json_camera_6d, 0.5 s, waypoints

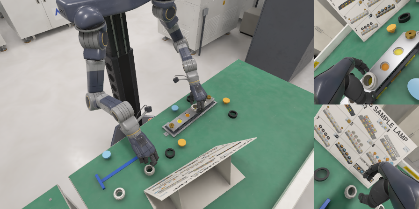R -37 224 865, 3 69 72, 67 52 -53, 41, tips 15 19 124, 24 74 125, 7 75 125, -10 40 66, -21 39 60. L 219 12 1170, 3 69 72, -45 -64 63, 56, tips 15 -12 124, 24 -82 125, 6 -82 125, -10 -41 62, -21 -39 58. Base. Camera 906, -3 -69 -72
{"right": {"position": [-0.037, 0.224, 0.865], "rotation": [0.745, -0.496, 0.445, 0.666, 0.523, -0.532], "gripper": 0.041, "thumb": [0.015, 0.019, 0.124], "index": [0.024, 0.074, 0.125], "middle": [0.007, 0.075, 0.125], "ring": [-0.010, 0.040, 0.066], "little": [-0.021, 0.039, 0.060]}, "left": {"position": [0.219, 0.012, 1.170], "rotation": [-0.894, 0.341, -0.291, -0.448, -0.635, 0.630], "gripper": 0.056, "thumb": [0.015, -0.012, 0.124], "index": [0.024, -0.082, 0.125], "middle": [0.006, -0.082, 0.125], "ring": [-0.010, -0.041, 0.062], "little": [-0.021, -0.039, 0.058]}, "base": [0.000, 0.000, 0.000]}

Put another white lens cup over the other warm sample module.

{"right": {"position": [-0.035, 0.270, 0.912], "rotation": [0.746, -0.497, 0.444, 0.666, 0.523, -0.532], "gripper": 0.060, "thumb": [0.015, 0.009, 0.124], "index": [0.024, 0.085, 0.125], "middle": [0.007, 0.084, 0.125], "ring": [-0.010, 0.040, 0.065], "little": [-0.021, 0.039, 0.060]}, "left": {"position": [0.247, -0.038, 1.135], "rotation": [-0.894, 0.341, -0.291, -0.447, -0.635, 0.630], "gripper": 0.059, "thumb": [0.015, -0.010, 0.124], "index": [0.024, -0.084, 0.125], "middle": [0.006, -0.084, 0.125], "ring": [-0.010, -0.041, 0.065], "little": [-0.021, -0.039, 0.059]}, "base": [0.000, 0.000, 0.000]}
